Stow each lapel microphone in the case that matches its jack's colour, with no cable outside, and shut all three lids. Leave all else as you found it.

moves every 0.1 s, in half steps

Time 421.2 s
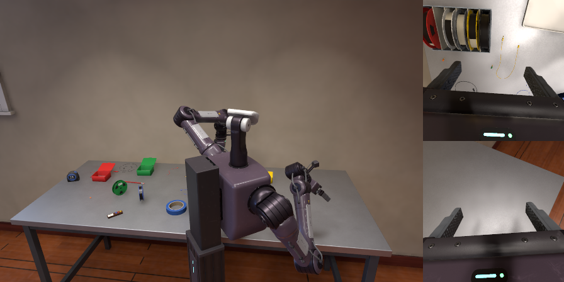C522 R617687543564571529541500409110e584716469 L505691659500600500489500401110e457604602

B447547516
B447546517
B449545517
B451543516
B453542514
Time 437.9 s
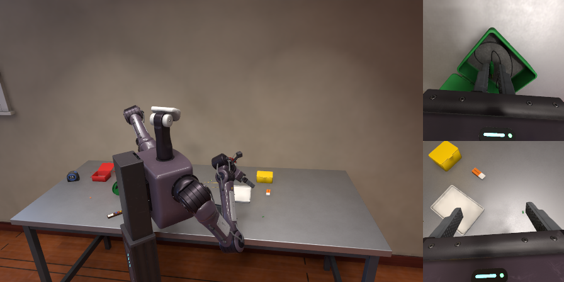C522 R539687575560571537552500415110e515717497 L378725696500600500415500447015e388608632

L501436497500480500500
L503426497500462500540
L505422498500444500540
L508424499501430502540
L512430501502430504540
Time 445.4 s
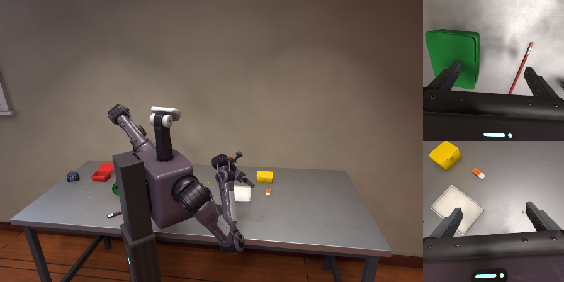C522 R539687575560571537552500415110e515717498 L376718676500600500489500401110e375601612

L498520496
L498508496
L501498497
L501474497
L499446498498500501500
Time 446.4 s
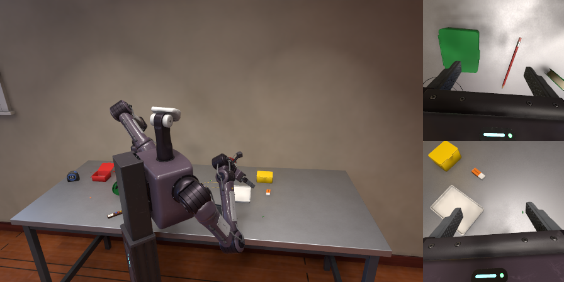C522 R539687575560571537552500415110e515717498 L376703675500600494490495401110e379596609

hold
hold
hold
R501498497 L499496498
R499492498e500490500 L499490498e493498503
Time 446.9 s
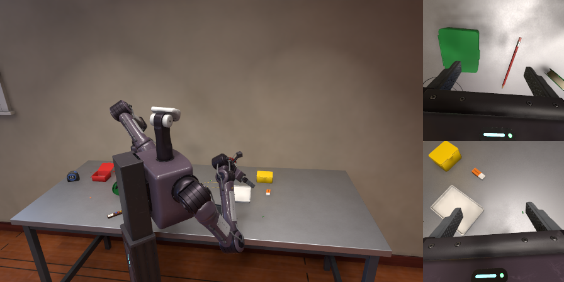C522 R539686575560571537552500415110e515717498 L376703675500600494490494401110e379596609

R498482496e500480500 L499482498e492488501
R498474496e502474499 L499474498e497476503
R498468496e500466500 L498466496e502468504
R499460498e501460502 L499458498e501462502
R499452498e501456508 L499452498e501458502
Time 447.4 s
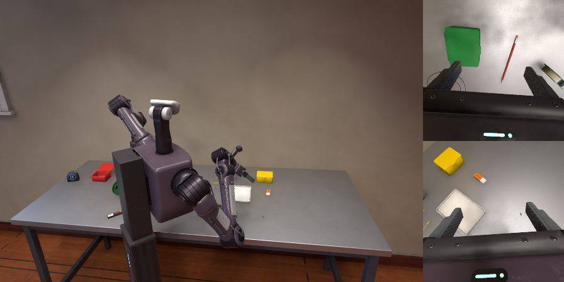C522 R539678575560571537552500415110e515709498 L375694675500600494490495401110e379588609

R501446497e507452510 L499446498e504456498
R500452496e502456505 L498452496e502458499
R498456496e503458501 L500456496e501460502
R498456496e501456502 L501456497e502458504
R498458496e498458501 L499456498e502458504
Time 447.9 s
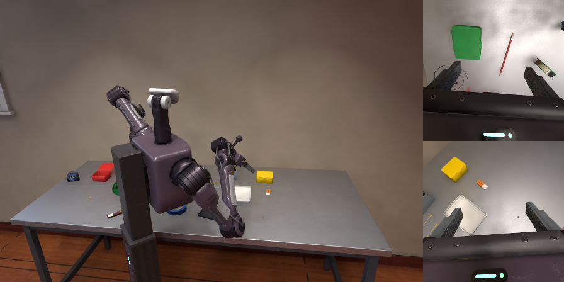C522 R539665575560571537552500415110e515697499 L376681675500600495490495401110e379576608

R499458498e501458502 L499458498e499460503
R499456498e504456500 L498456496e501460502
R500456496e504456500 L498454496e501458502
R500458496e498458501 L500456496e501460502
R498456496e501458502 L501456497e501460502
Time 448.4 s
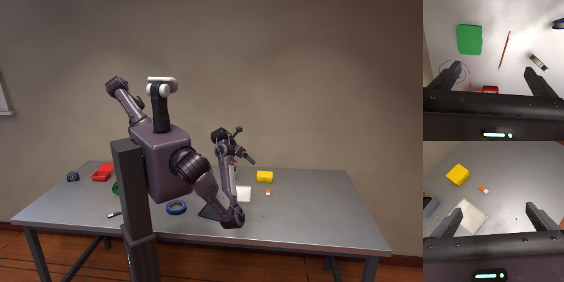C522 R539653575560571537552500415110e515685499 L376669675500600494490494401110e379565608

R499454498e504456500 L499454498e502458504
R499458498e499458503 L499458498e500458504
R498458496e501458502 L498458496e501460502
R498456496e503456501 L498456496e501458502
R500454496e503456501 L498452496e501458502
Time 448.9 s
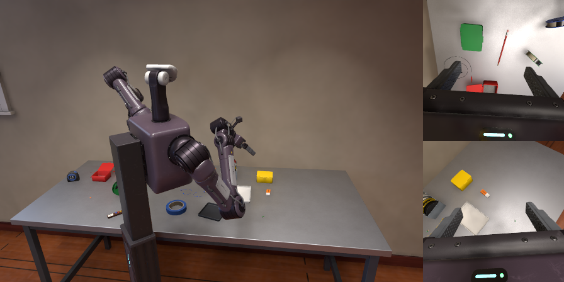C522 R539641575560571537552500415110e516673499 L375657675500600494490494401110e379553608

R500456496e501456502 L500454496e501458502
R498456496e499458503 L501456497e502458504
R498454496e503456501 L499456498e502458504
R499454498e503454501 L499454498e501458502
R499456498e499456503 L498454496e499458503
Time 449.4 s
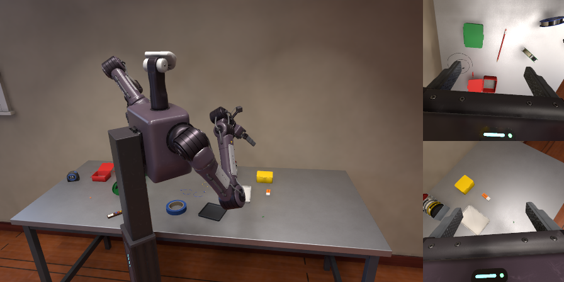C522 R539629576560571537552500415110e516661499 L376645675500600495490495401110e379541608

R500456496e499458503 L498454496e501458502
R500456496e501458502 L498456496e502460504
R498458496e499458503 L500458496e502460504
R498460496e496460502 L501460497e500460504
R498464496e498460496 L499464498e498462505
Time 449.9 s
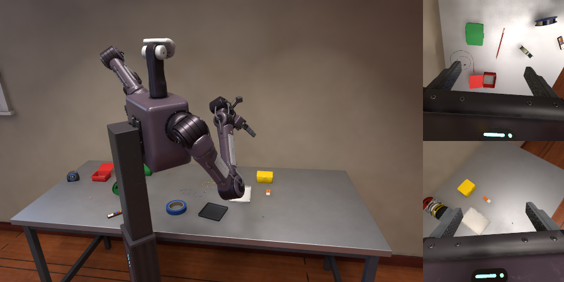C522 R539618575560571537552500415110e515650499 L376634675500600495490495401110e379529608

R498472496e500464491 L498472496e497468508
R498480496e500476496 L498480496e498478505
Re501488502 L500488496e499490503
R501494497 Le501498502
hold
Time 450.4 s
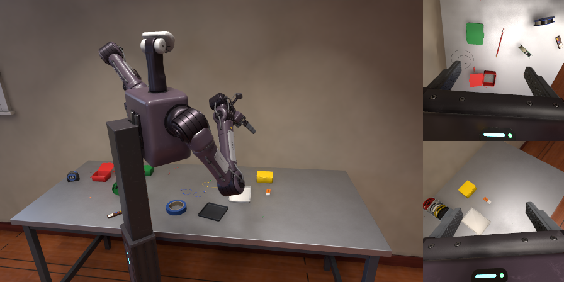C522 R539614575560571537552500415110e515644497 L376631675500600494490494401110e378524609

hold
R498498496
hold
B499501500
B494505500
B487510500
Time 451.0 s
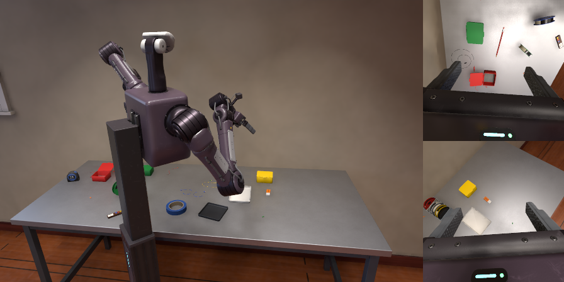C522 R538615576560571537552500415110e514644498 L374630675500600494490494401110e377524609

B480515500
B474520499
L490500498 B468525499
B463529499
B459533500
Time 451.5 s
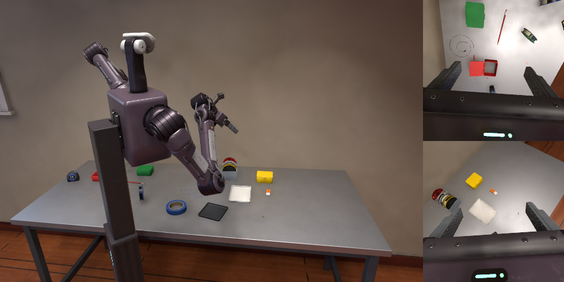C522 R516614578560571537552500415110e495644500 L353631678500600494489494401110e358524611

B455536499
B451538499
B448540499
B447542499
B446543499
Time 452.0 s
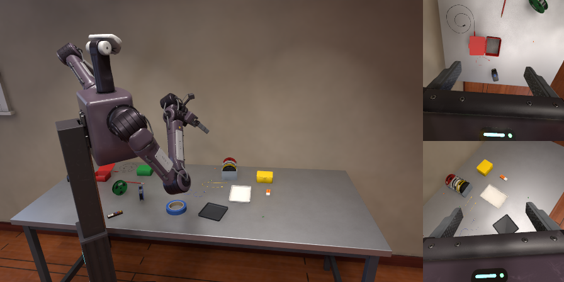C522 R481614582561571536552500414110e460644504 L318631682500600494489495401110e324524616

B445543499
B445543499
B447542499
B450540499
B453537500
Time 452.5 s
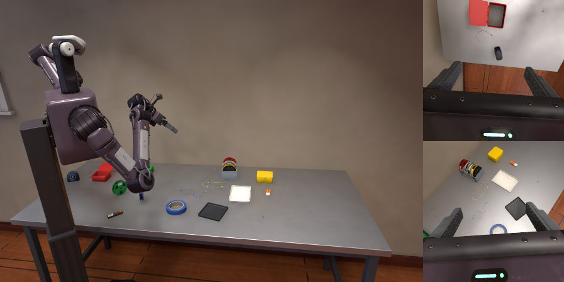C522 R444614586561571536551500414110e423644508 L282631688500600494489494401110e288524621

B456534500
B460531499
B465527499
B471523499
B477518500
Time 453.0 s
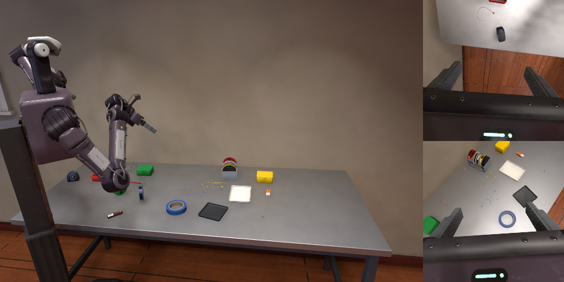C522 R420614589561571536551500414110e397644511 L257631691500600494488495401110e262524624

B484513500
B490507500
hold
hold
hold
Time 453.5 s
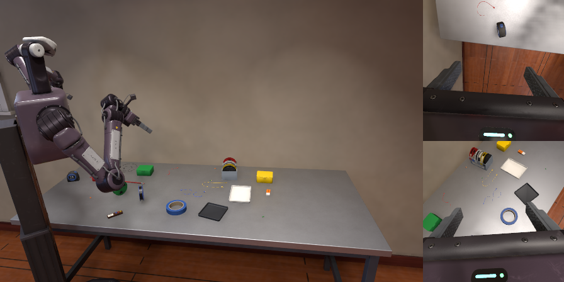C522 R416614589561571536551500414110e390644511 L254630691500600495488495401110e256524624

hold
hold
hold
hold
hold
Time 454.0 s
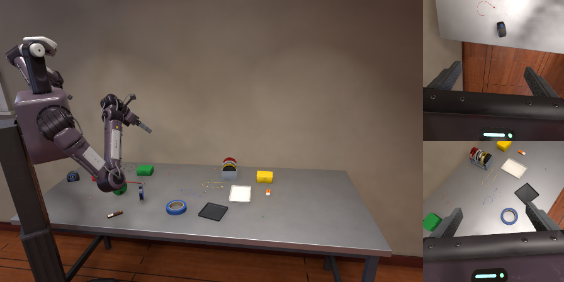C522 R415614590561571536551500414110e391644512 L253631691500600494488494401110e256524625

hold
L521514497501500502460e485518511
L539532500502500504460e479530522
L561552504502500505460
R497498499 L578564507503500507500
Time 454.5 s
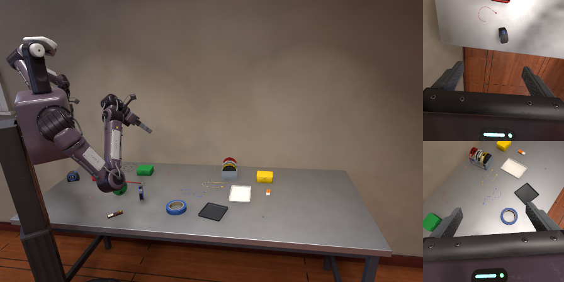C522 R416614589561571536551500414110e391644512 L264640692497600495489495401094e253529629

L588570505501500508460
L590570506503500507460
L588572505503500507460
L585570504504500509460
L585570504504500509500
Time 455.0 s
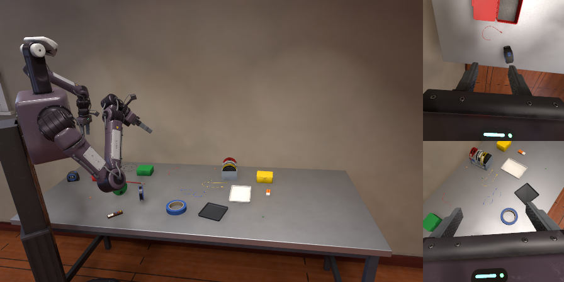C522 R416614589561571536551500414110e391644512 L288660695488599498489496401044e258542648

L588570505503500507500
L581566506503502507500
L576560504503502507500
L557546501
L530526500503498501500
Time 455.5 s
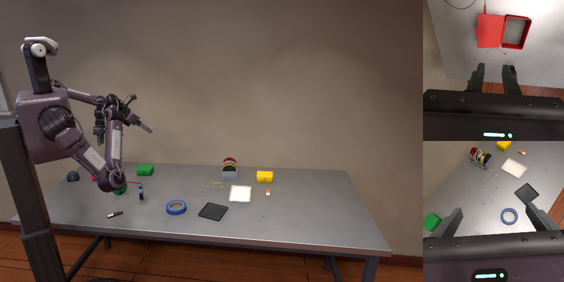C522 R416614590561571536551500414110e391644512 L308676697483599499489497401030e263572663

L514512498503500501500
L512508497
L514510496501500502500
L516512497e512546503
L516514497501500502500e518522507
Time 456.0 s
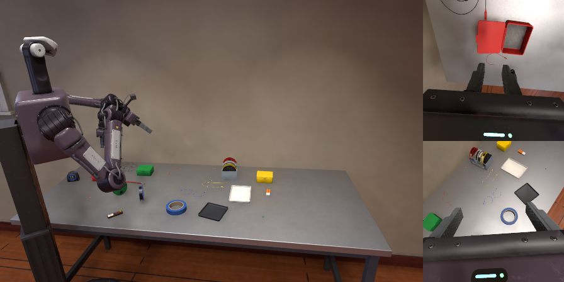C522 R416614590561571536551500414110e391644512 L312679697481598500489498401030e265586663

L518510501e521516508
L515510500e521516508
L514510498501500502500e520518506
L519514498e526518508
L537532499502500504500e547534512
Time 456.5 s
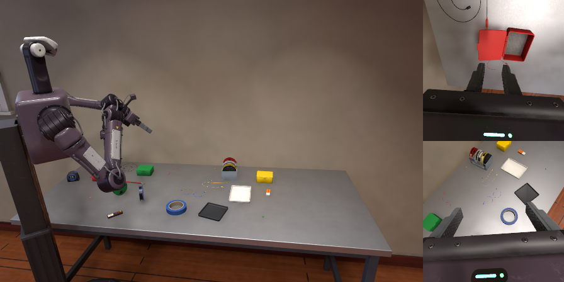C522 R416614589561571536551500414110e391644512 L317684697480598500489498401030e270589665

L563550505502500505500e577550516
L580564504503500507500e600552515
L587566503503500507500e616542510
L575558502503500507500e611526504
L556544504504500505500e591518497
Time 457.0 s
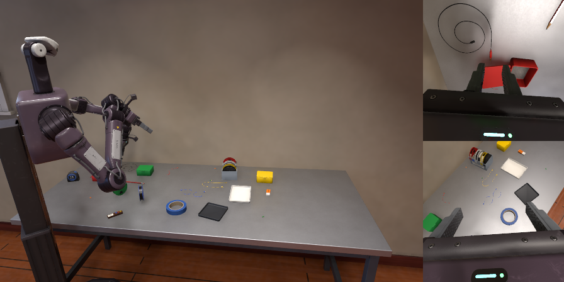C522 R416615590561571536551500414110e391644512 L338701699473596502489499401030e296600668

L531524502e555512496
L510508498
hold
hold
L497500497500500500486
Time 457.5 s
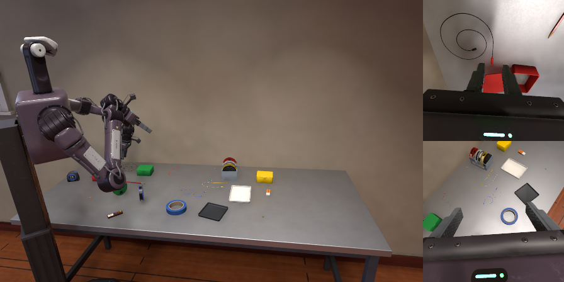C522 R415614590561571536551500414110e391644512 L341703700473596503489500401030e302601668

L482512499501500497500
L465524500499498494500
L446534502499496492500
L442542502500496489500
L451552502500498489500
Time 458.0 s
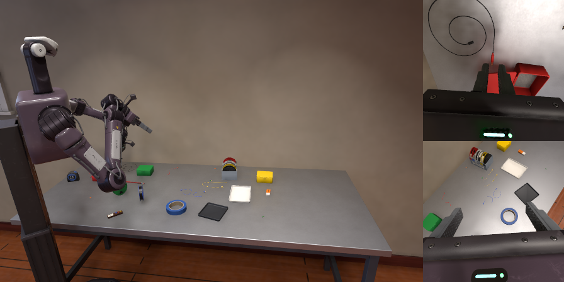C522 R416614590561571536551500414110e391644512 L329712701479598502491500400016e293602668

L465560500500498489500
L476566500
L486568498
L490552498
L493530499
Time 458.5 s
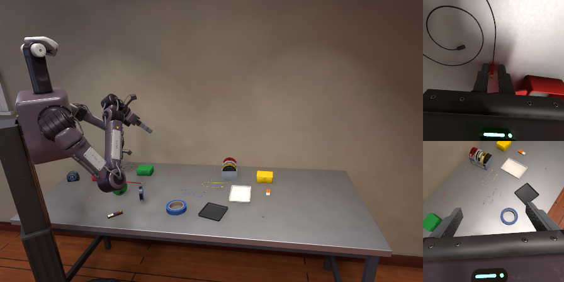C522 R416614590561571536551500414110e391644512 L324729702483598501492500400016e294609665

L495512498
hold
hold
L497498497500500500484
hold
hold
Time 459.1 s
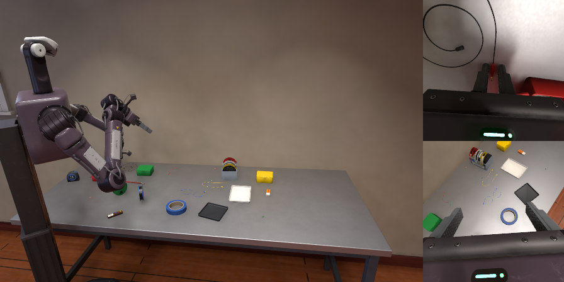C522 R416614589561571536551500414110e391644512 L324730701483599501492500400016e295610664

hold
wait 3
L501498497
hold
hold
hold
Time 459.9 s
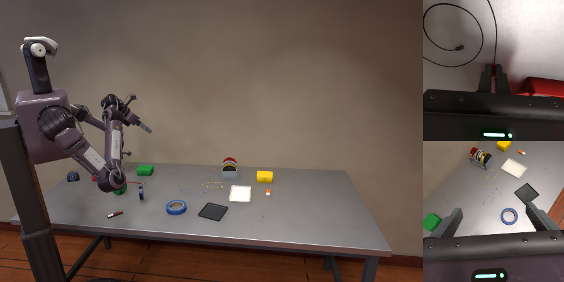C522 R416614589561571536551500414110e391644512 L324730702483598501492500400006e295611664

L515484495
L533466494
L545436493501494502500
L550408493502490499500
L533392494502484490500
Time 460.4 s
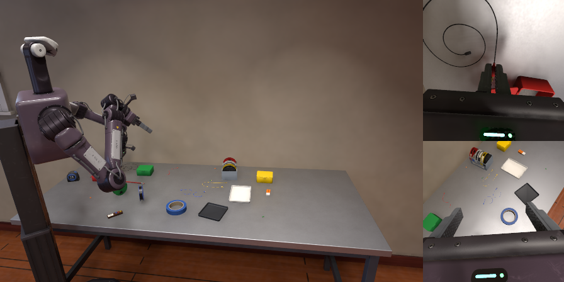C522 R416614590561571536551500414110e391644512 L333717701483599502496501400006e294605667

L509384496501480482500
L495384498500478476500
L490386498500478470500
L490386498498478466500
L493386499496480467500
